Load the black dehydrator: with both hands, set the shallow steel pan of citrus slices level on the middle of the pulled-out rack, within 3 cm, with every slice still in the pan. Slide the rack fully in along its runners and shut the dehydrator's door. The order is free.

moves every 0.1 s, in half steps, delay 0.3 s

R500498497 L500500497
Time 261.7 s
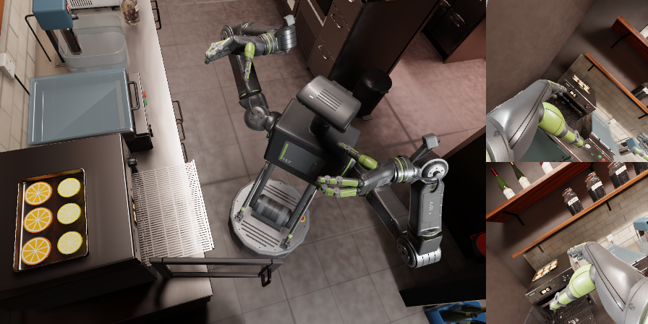C561 R503653410460523411410474534096t515488623i521606624m504606625r487607622l472604602e509695492 L567653338417524551553500585096t515512623i521394624m504394625r487393622l472396602e645706300

hold
Li501500500r500511501l500502501
R499500499 Li502500500m501500500r500542494l502524507
Li502500500m502500500r502563467l506554496
Lr503551448l507561468
Ll505539455
Ll501511465
Ll500500486
Lr500499495l501500495
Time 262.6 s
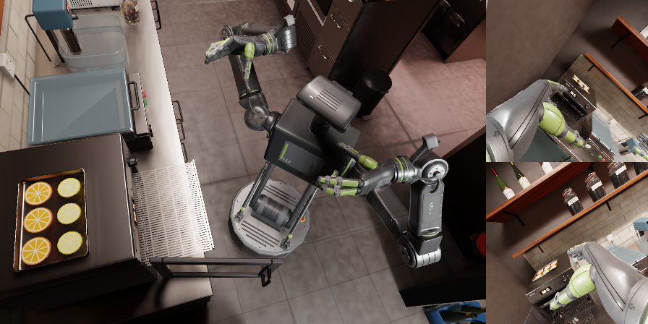C561 R503653411460523411410474535096t515488623i521606624m504606625r487607622l472604602e509695492 L567653338417524551553500585096t515512623i523394624m506394625r490460581l478459587e645706301

Ll501499496
Ri501500500r500489501l500498501 Lr500500498l501500498
Ri502500500m501500500r500458494l502476507 Lr500500499l500500499
Ri502500500m502500500r502437467l506446496 Ll500500499
Rm502500500r503449447l507439468
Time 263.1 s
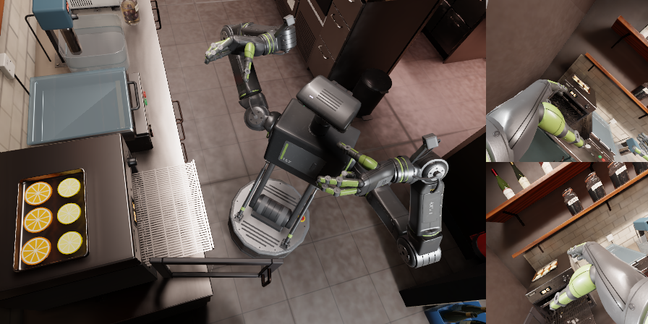C561 R503653411460523411410474535096t515488623i521606624m504606625r487606622l472604602e509695492 L567653338417524551553500585096t515512623i523394624m506394625r490460567l479461560e645706301

Rr502477457l505461455
Rl501489465
Rr500500496l500500486
Rt500501500i501499500m500499500r500501495l500501493 Lt500499500i501501500m500501500
R491502490503500500500t500512501i500485501m500488500 L489502497497500500500t500488501i500515501m500512500
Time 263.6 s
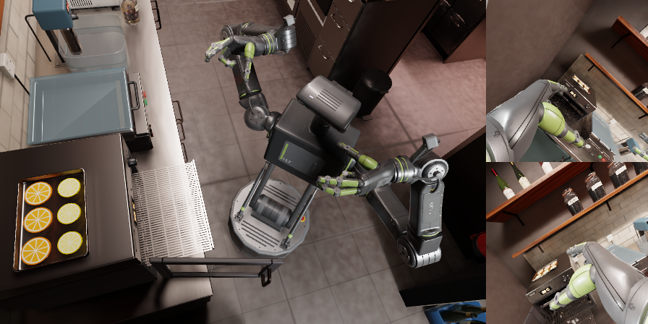C561 R503653411460523411410474535096t515488623i523606624m506606625r490540572l479537570e509695492 L567653338417524551553500585096t515512623i523394624m506394625r490460566l479461559e645706301

R479506476508498500500i500485501 L476504495492502497500i500515501
R462510461513496502500t500514501i500487500m500488500 L459510491485502495500t500486501i500513500m500512500
R446514449518496502500t500512500i500489500m500488500 L444514486481504493500t500489500i500511500m500512500
R432518437524496503500t500513500i500488500m500488500 L430516482475504493500t500488500i500512500m500512500
R423520427528494504500t500513500i500488500m500488500 L420520480472504493500t500487500i500512500m500512500
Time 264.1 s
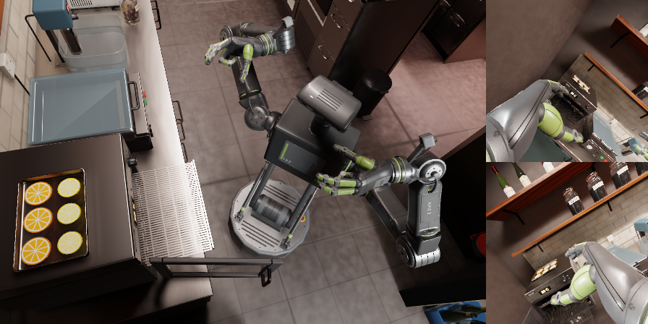C561 R500654407460526412410472532080t515499624i523591625m506595625r490540566l478539559e506694491 L564653338418527551553503585080t515501624i523409625m506405625r490460566l479461559e642705300

R416522416531494507500t500512500i500488500m500488500 L412524480468504491500t500488500i500512500m500512500
R411524413534492507500t500510500i500488500m500488500 L409522480465506491500t500490500i500512500m500512500
R411526413535492506500t500509500i500495500m500488500 L409522480464506490500t500491500i500505500m500511500
R411524413535492506500t500504500i500496500m500495500 L408524481462506491500t500492500i500504500m500505500
R412524412536492508500t500503500m500496500 L408524481462506491500t500497500m500504500
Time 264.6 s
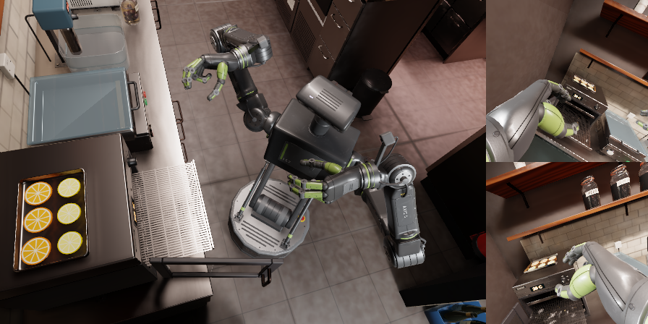C561 R480661389463546419410462519043t515518624i523573625m506577625r490540566l478539559e496689481 L543660333423546544558520579043t515483624i523427625m506423625r490460566l479461559e628704300

R414524413536492508500t500500499i500499500m500499500 L409524480462504491500t500501500i500501500m500501500
R412524412536492508500t500506499i500496499m500495499r500500499 L409522480462504491500t500495499i500504499m500504499r500500499
R415522412535492509500t499500500i500499500m500499500r500499500e477466415 L410522481461506490500t500499500i500501500m501501500r499500500
R415522412535490509500t500505499i500497499m500497499r500500499 L409524480461506490500t500494499i500503499m500503499r500500499
R415522412536490508500t500499500i500501500m500501500r500500501e471480397 L409524480461506490500t500501500i500498500m500499500r500500501
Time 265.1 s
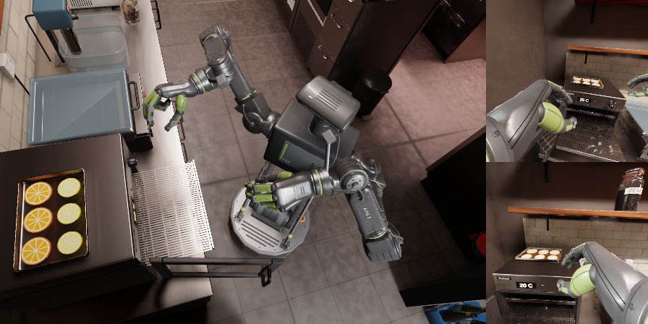C561 R454669365466570437411454497029t515524624i523568625m506568625r490540566l478539559e490678464 L517667327431567528565540564029t515476625i523432625m506432625r490460566l479461559e611701304

R417522414536492508500t500500501m500502500r500501500e465494386 L410522481459506491500
R422522417535492509500t500499501i500502501e462508383 L413522481459506491500i500498501
R430518426529494509500e469518391 L423520483464506492500e451480541
R442514436524496505500e480520400 L435516488469506493500e464472541
R459510451520496504500e486520416 L454510491475504496500e473474538
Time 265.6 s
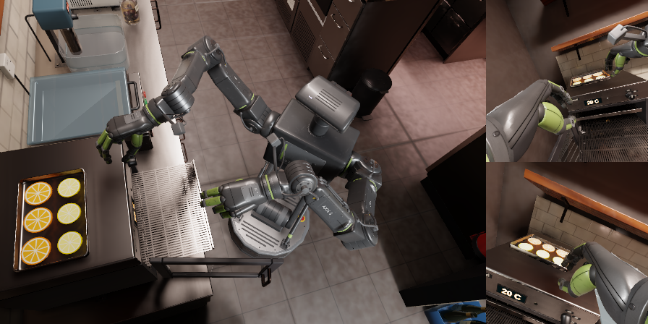C561 R430677342465586463415454473026t515526624i523566625m506567625r490540566l478539559e482674434 L491675320440580504574553542026t515474624i523433625m506433625r490460566l479461559e594698313

R472506463514496504500r500499500e494518433 L466506493480502496500e476480533
R483502478508498503500 L482504495487502498500e482490522
L494498500
hold
hold
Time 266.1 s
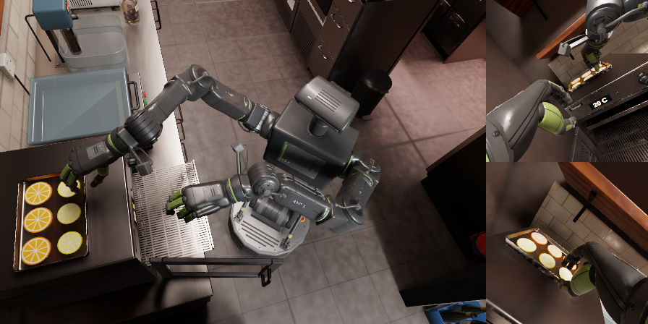C561 R415682328463591480419458460026t515526624i523567626m506568625r490540566l478539559e479679414 L475680316446583486579556525027t515474624i523433626m506433625r490460567l479461559e587692322

hold
hold
hold
R506496500 L507498502
R507494502 L507496502
hold
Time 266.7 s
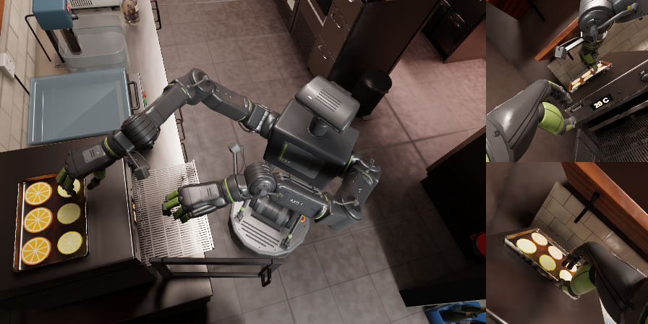C561 R415682328463591480419458460026t515526624i523567626m506568625r490540566l478539559e479679414 L475680315446583485579556525027t515474624i523433626m506433625r490460567l479461559e586692322

hold
hold
R501508501 L504498502
R499518501
R499524501
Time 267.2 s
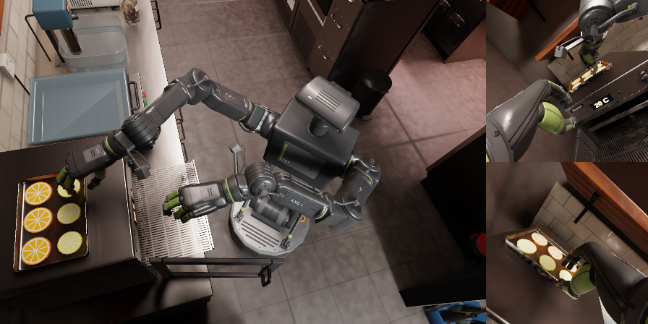C561 R415681328463591480419458460026t515526624i523567626m506568625r490540566l478539559e479678414 L475679315446583485579556525027t515474624i523433626m506433625r490460567l479461559e587692322

R500524503t500505500i500494500m500495500
R503520503
R504514502t500505500i500494500m500495500
R504510502t500505500i500494500m500495500
R504506502t500504500i500494500m500495500
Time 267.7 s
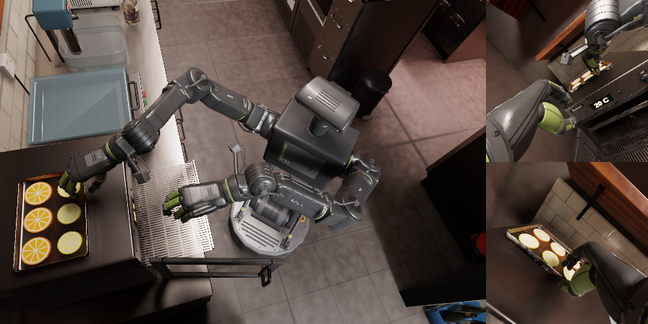C561 R414688328463591480419458460019t515530624i524563626m506564625r490540566l478539559e477680416 L475679316446583485579556525027t515474624i523433626m506433625r490460567l479461559e587692322

R504504502t500505500i500493500m500495500
R506504503t500505500i500493500m500495500
R506504503t500505500i500497499m500495500
R504502502t500499500i500498499m500495500
R503502500m500495500
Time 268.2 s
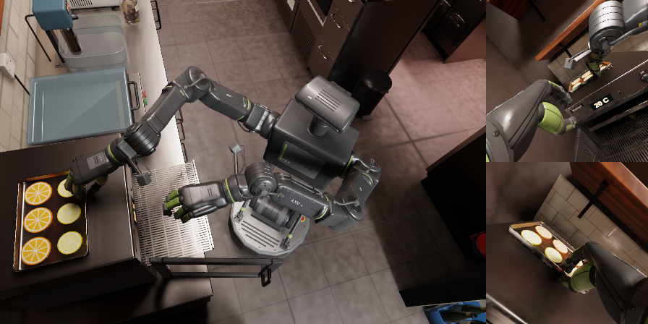C561 R414690328463590479419457460005t515537625i524556627m506557625r490540566l478539559e476680418 L475679315446583485579556525027t515474624i523433626m506433625r490460567l479461559e587692322

R503502500t500505498i498491498m500499499
R511502506501496499500t500511497i498489497m500498498r500500497l501501498 L501500501
R519502515501494499500t501515495i497487496m500496496 L498502504e500494506
R529500523503492497500r500500497l501501497 L498504507e500490508
R535498530504492496500i496487495r500500497 L498504510e498494507
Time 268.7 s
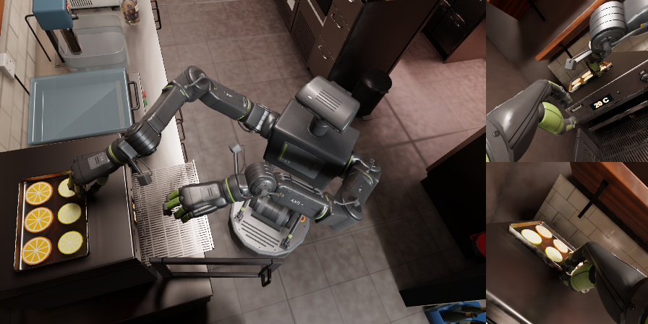C561 R415691329463591479419458459000t516539624i525555627m506553625r490540565l478539559e476680419 L475680315446583486579556525027t515474624i523433626m506433625r490460567l479461559e587692322

R543498536503488494500t500512496r500500497l500500498 L495508510e495496507
R549498539503486494500r500500497l500500498 L492510510e494496508
R552498542505486493500 L491512511e492498510
R553498544505486493500t501513495i498489496r500501497l500501498 L491512511e492498510
R550498541505486493500 L492510510e492498510
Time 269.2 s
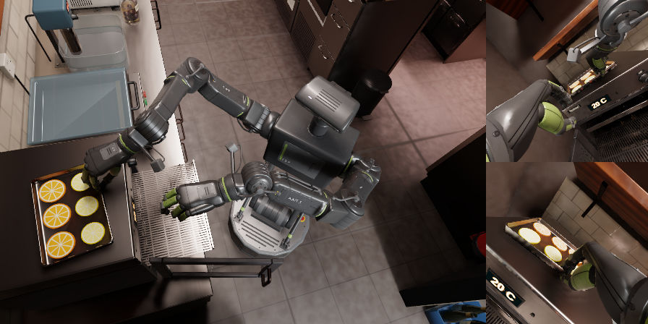C561 R425691337469592478422462451000t515540624i524554626m507553624r490540561l479540555e475681430 L473682317446583485579556525027t515474624i523433626m506433625r490460567l479461559e587690324

R546498536506486495500 L492508510e492496510
R541496530504488496500m499494497r500501498l500501498 L494508508e492496510
R535496527502490496500 L497506506499498501500e494498508
R529498523502492496500 L500504506e495500507
R522498515503494497500t502512495r500501499 L500502506500500500500e494500505
